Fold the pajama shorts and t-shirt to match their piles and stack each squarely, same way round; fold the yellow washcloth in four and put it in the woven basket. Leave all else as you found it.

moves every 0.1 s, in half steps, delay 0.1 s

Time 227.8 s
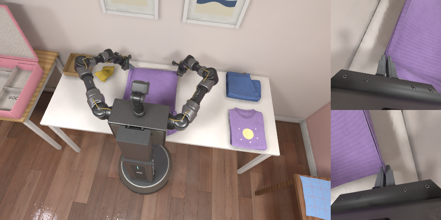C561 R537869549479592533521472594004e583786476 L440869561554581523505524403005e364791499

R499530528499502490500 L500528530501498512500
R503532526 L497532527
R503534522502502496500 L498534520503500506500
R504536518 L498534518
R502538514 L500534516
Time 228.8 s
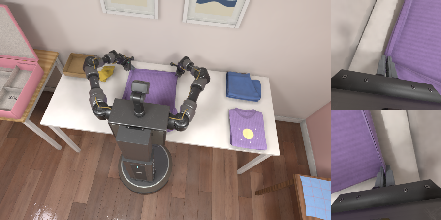C561 R537885558484593532521471594004e574796483 L440883570549584524504525403005e374799504

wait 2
R500500500
hold
R500500502 L500500502
R501502508 L503502508
R499504512 L506506513
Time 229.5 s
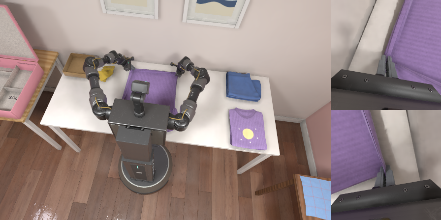C561 R537885558484593532521471594004e574796483 L440884570549584524504525403005e374799504

R500506514 L506508515
R499506512 L503506512
hold
L500502502
hold
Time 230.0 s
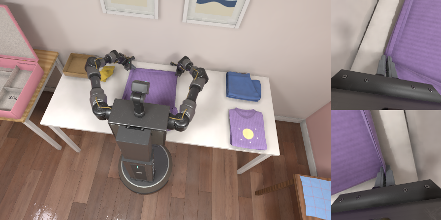C561 R537886561484593532520471594004e571798485 L441885573549584524504525403005e377801506

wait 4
R500502502
hold
hold
hold
R502500502500500500522 L500502502500500500522
R502498502
R502496502 L498502502
L500500502
